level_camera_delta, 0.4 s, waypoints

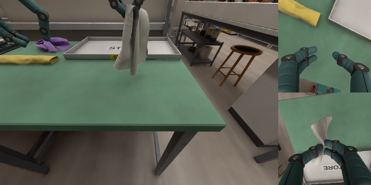R -23 12 268, 0 100 0, -100 0 6, 0, tips 0 -12 145, 12 6 145, -12 4 146. L -284 72 297, 0 99 16, 94 -6 35, 36, tips 0 27 145, 12 -26 147, -12 -26 147. Base. Head 0 43. Camera 185, 0 68 73, 100 0 0

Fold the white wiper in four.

R500500500t500514493i500492496m500489495 L500500500500500500501t500500500i500500500m500499500 B500500500
